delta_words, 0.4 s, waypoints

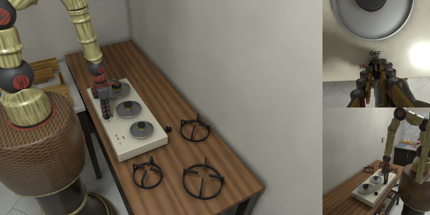R -297 899 1002, 0 100 0, 45 0 -90, 12. Base. Camera 1008, -1 66 76, 100 1 0

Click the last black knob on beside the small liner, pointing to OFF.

R right 0 tipaway 0 open 13 B500500500
